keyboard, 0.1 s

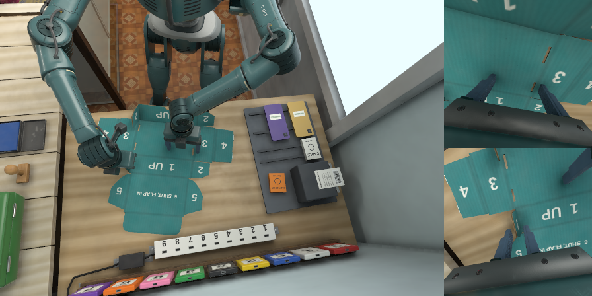R -244 777 198, 2 99 13, 100 -1 -8, 24. L -63 820 267, -2 98 -18, 100 0 -9, 90. Base. Camera 836, 8 95 31, 100 -9 0

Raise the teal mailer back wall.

R> a1 f3 s1
